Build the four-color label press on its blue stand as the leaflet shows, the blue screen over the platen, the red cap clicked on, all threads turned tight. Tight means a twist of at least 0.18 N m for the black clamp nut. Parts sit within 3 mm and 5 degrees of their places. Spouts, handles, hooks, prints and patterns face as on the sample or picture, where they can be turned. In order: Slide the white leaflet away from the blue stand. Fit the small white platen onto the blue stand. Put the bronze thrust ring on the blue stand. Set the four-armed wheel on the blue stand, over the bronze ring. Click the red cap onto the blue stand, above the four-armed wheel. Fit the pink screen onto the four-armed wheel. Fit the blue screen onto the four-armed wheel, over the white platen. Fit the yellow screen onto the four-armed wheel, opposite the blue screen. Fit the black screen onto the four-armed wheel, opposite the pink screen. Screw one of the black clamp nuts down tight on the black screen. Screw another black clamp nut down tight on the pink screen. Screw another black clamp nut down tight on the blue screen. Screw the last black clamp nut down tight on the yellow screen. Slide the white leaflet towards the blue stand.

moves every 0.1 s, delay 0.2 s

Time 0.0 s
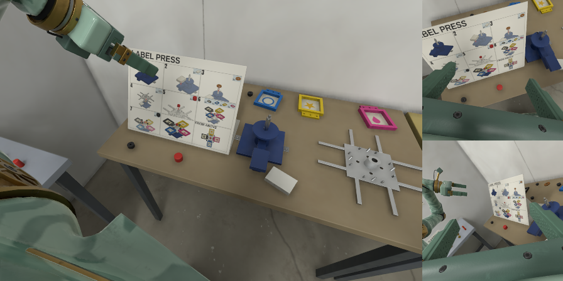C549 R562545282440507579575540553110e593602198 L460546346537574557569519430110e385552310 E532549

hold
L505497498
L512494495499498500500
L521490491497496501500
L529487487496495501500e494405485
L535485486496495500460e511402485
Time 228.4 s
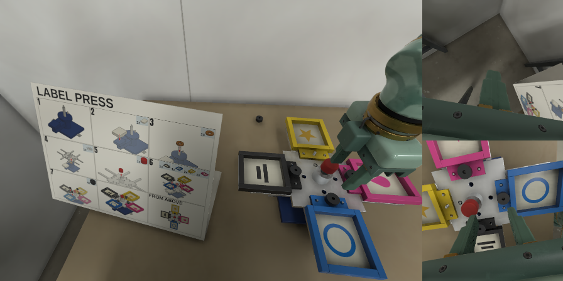C549 R559577300504600500500500400046e622538268 L371579294472591532575500566000e363559214 E504549

R488501562504457490500
R487508563506457491500
R487514563508458493500
R486519561509459494500
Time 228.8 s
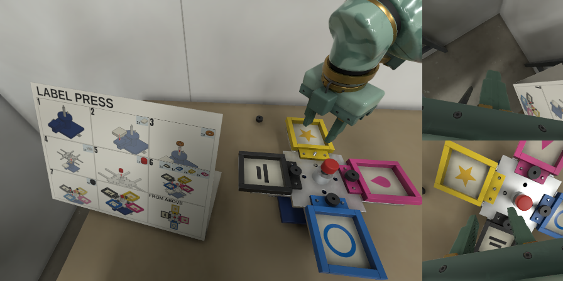C549 R554574324515598509556499417046e609528282 L371579294472591532575500566000e363559214 E504549

R486525558509460495500
R485530556509461496500
R485532555510463498500
R485533552510464500500
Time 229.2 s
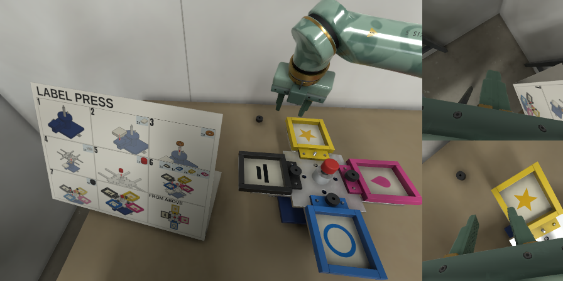C549 R548583350512595528593499464046e600530290 L371579294472591532575500566000e363559214 E504549

R486533545509469501500
R488533536507474501500
R493532524505483501500
R496530513504490501500
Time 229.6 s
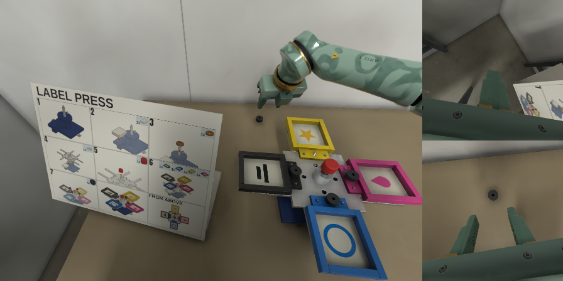C549 R542597372495591541599500512046e593541294 L371579294472591532575500566000e363559214 E504549

R498524505
R500516501501499501500
R500507499
hold
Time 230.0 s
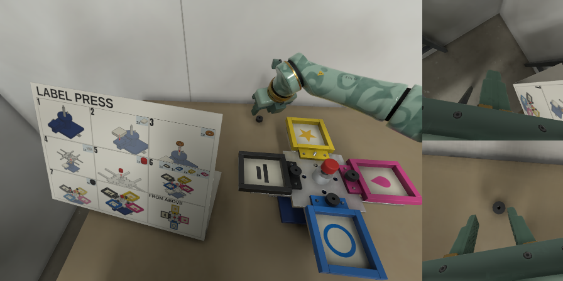C549 R541608377489589544597500525046e589549295 L371579294472591532575500566000e363559214 E504549

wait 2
R500500500
R501501500
R503506503
R505512506500501500500
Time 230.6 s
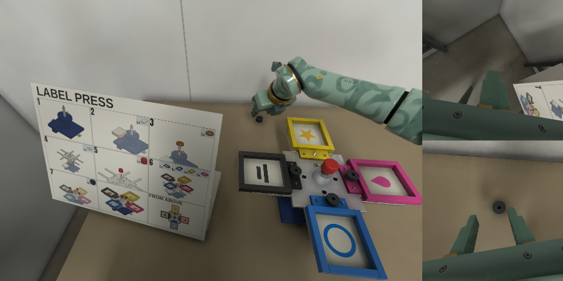C549 R541609377488589544597500525046e589551295 L371579294472591532575500566000e363559214 E504549

R504518509
R501520511500501500500
R499517509
R498511505
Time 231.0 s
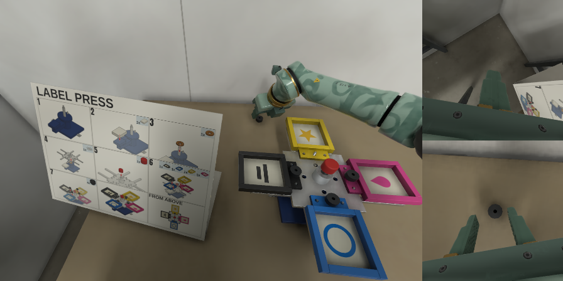C549 R542614379489589544597500524046e587553295 L371579294472591532575500566000e363559214 E504549

R499505502
hold
hold
R501499500500500500460
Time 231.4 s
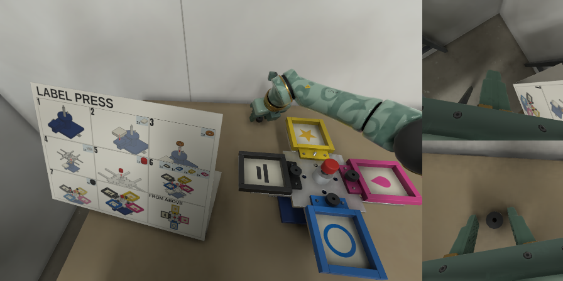C549 R542620382489589544597500524046e583557296 L371579294472591532575500566000e363559214 E504549

R501499500500500500460
R500499500501500500475
hold
R500499499
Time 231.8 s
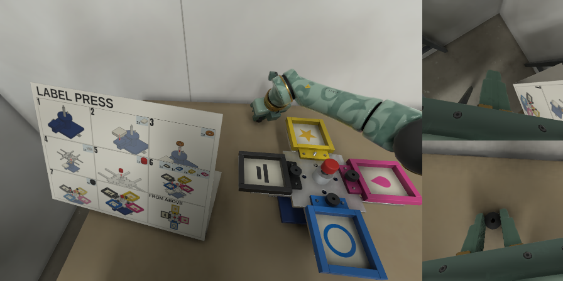C549 R542620382489589544597500524024e583557296 L371579294472591532575500566000e363559214 E504549

R501493497
R502483494
R503469487
R505457481499501500500
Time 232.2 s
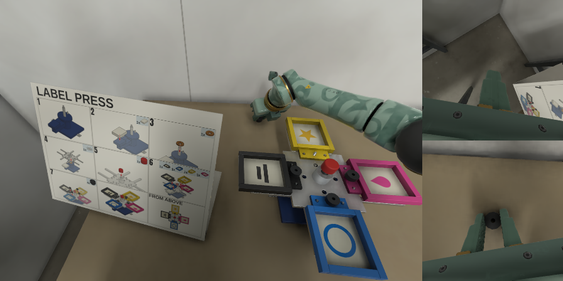C549 R542619382489589545597500524024e584556296 L371579294472591532575500566000e363559214 E504549

R509451472499502500500
R513452464499504500500
R517461456499506500500
R520470450499508500500
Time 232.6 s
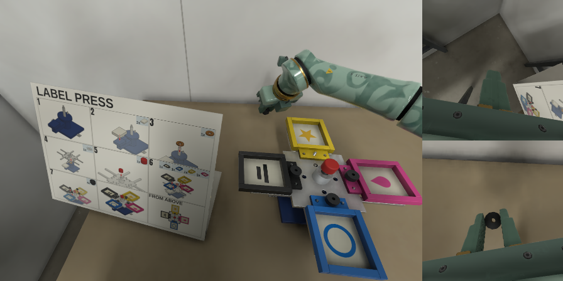C549 R544602374490589545597500522024e595547293 L371579294472591532575500566000e363559214 E504549

R523479445499510500500
R525486443499511500500
R524494444499511500500
R522500448499511501500
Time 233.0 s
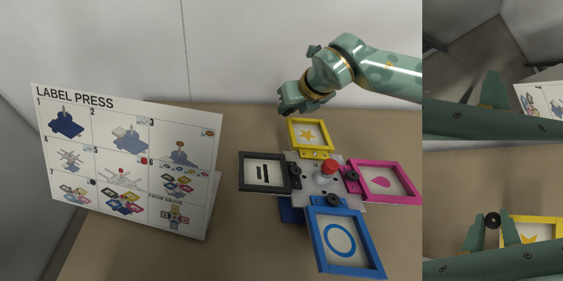C549 R552588353495589546599500511024e611538282 L371579294472591532575500566000e363559214 E504549

R518505457498509501500
R514508467498507500500
R510507478499505500500
R506505486500503500500
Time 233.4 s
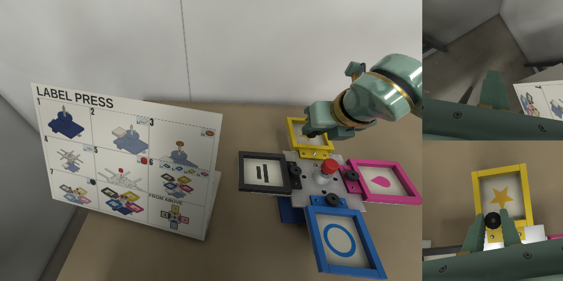C549 R561587332501589546600501496024e622538268 L371579294472591532575500566000e363559214 E504549

R503503493
R501501497
hold
hold
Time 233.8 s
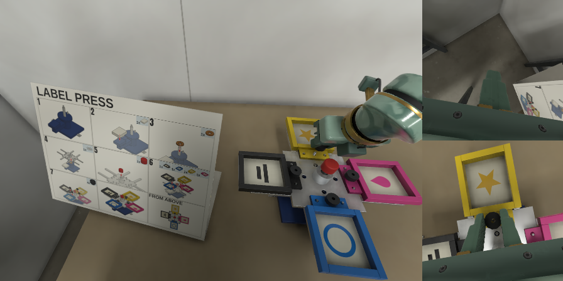C549 R564590325503589546600501491024e625538264 L371579294472591532575500566000e363559214 E504549

hold
R499501500
R498502500e499497502
R498503500
R498502499
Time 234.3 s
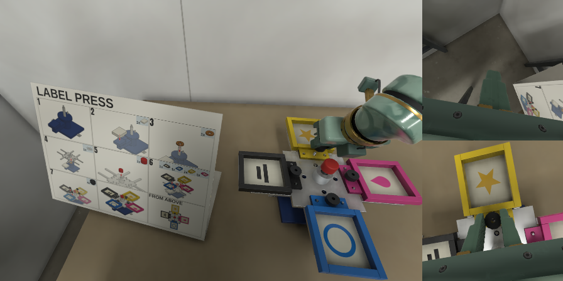C549 R564590325504589545600501491024e625539264 L371579294472591532575500566000e363559214 E504549

R499503499
R499504500
R500505500
R500504499
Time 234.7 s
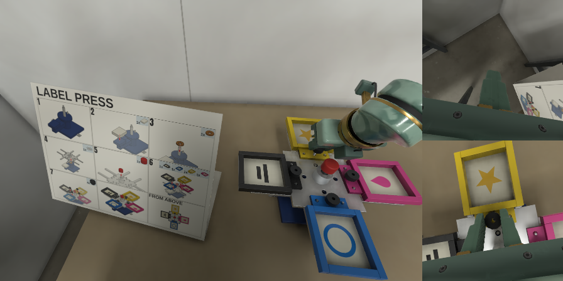C549 R563592325504589545600501491024e624538265 L371579294472591532575500566000e363559214 E504549

R500504499
R500505500
hold
hold
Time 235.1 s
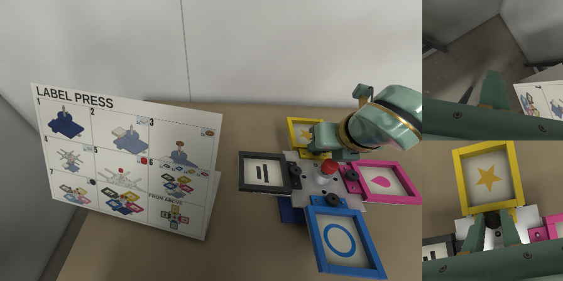C549 R563594325504589545600501491024e624539265 L371579294472591532575500566000e363559214 E504549

R500499500500500500518
R500498500500499500500
R499496500499494500500
R499494499498485499500
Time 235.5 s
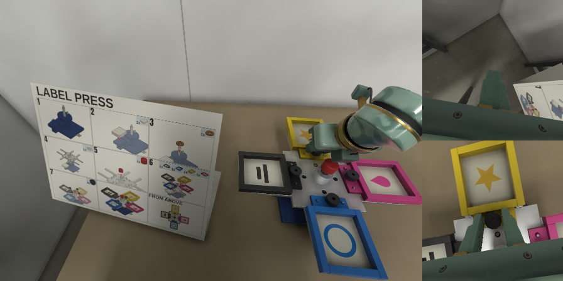C549 R563594325504589545600500491041e624539265 L371579294472591532575500566000e363559214 E504549

R499496499496471499500
R499499500494459498500
R499500499493452497500
R499500499493449496500
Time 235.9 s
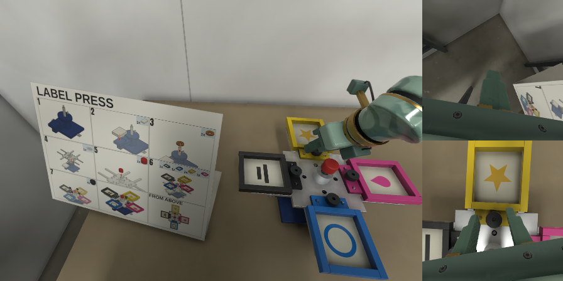C549 R563592325491591540597499523042e626539262 L371579294472591532575500566000e363559214 E504549

R499500498494448495500
R499501498495448494500
R500500498497448492500e488490520
R501500498498447492500
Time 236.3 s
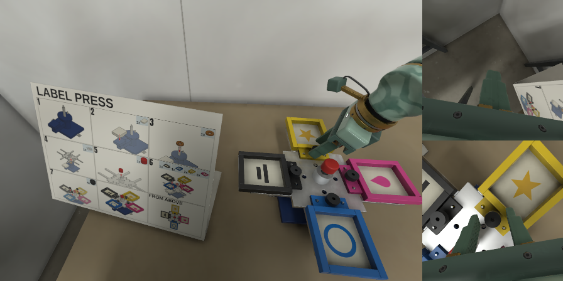C549 R562593324475595517555500584042e626537261 L371579294472591532575500566000e363559214 E504549

R501500498499448492500
R501501498501448492500
R502500499503448492500
R502500499504448492500e487484513
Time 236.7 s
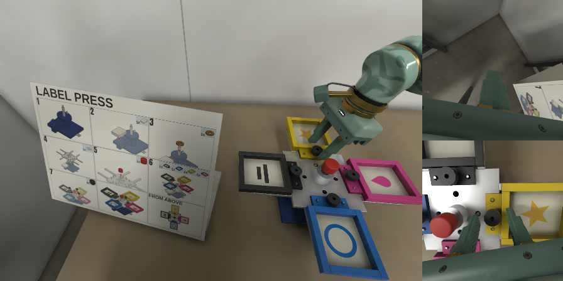C549 R562593323481598497481500598042e621532270 L371579294472591532575500566000e363559214 E504549

R501501500505449493500
R501502500506450495500
R501503500505456497500
R501501500504465498500
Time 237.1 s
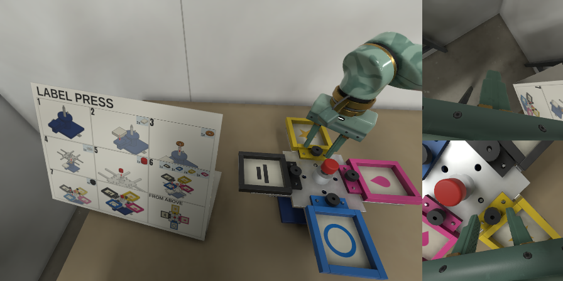C549 R563594324496600495417500556042e616527275 L371579294472591532575500566000e363559214 E504549

R500500500503475499500
R500499500502485499500
R500499500501493499500
hold
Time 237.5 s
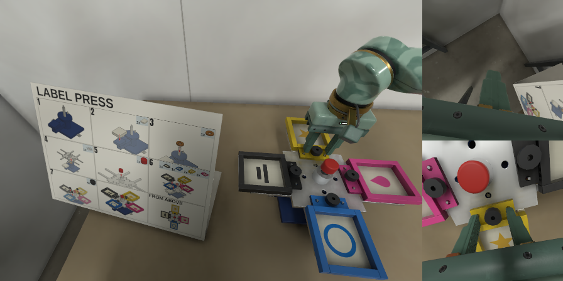C549 R563594324500600499401500513042e615525276 L371579294472591532575500566000e363559214 E504549

R500499499
hold
R500499500500502500460
R500500500501509501460
R500500500501518501464
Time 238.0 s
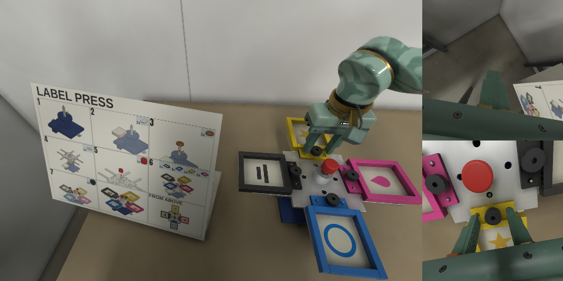C549 R563594324501600500400501509042e615525276 L371579294472591532575500566000e363559214 E504549

R500501499500534500500
R500501499500548500500
R500500499500555501500
R500500499501556501500
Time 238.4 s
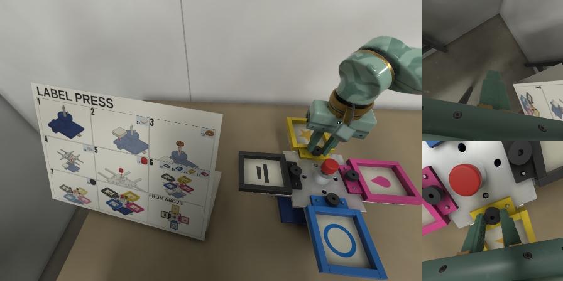C549 R563594324501600500407500537024e615526276 L371579294472591532575500566000e363559214 E504549

R500500500501556501500
R500500500501556501500
R499500500501556500500
R499500500501556500500
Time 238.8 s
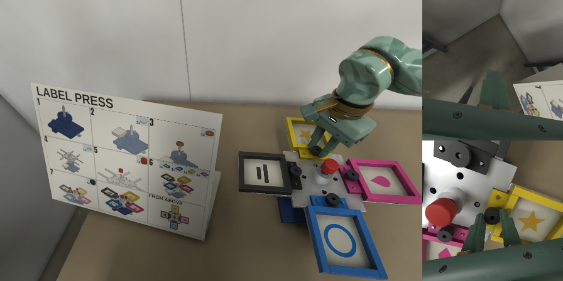C549 R563594324500600500464500593024e616529275 L371579294472591532575500566000e363559214 E504549

R499500501501556500500
R500500501502556500500
R500500501502556500500e501505499
R501500501501556500500
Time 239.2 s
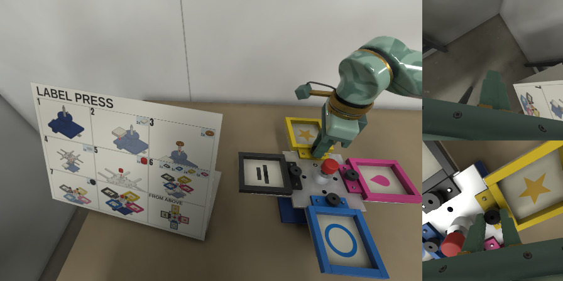C549 R563594323500600499546501589024e616532276 L371579294472591532575500566000e363559214 E504549

R501500501501555500500
R501500501501556500500
R500500501501556500500
R500500501501557500500
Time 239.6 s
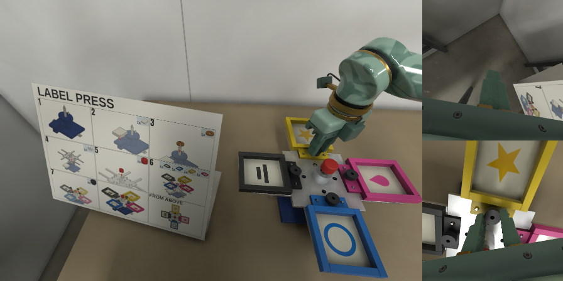C549 R563594324500600500597500526023e617536275 L371580294472591532575500566000e363559214 E504549

R500500501501556500500
R500500501501556500500
R501500501501556500500
R501500501501556500500
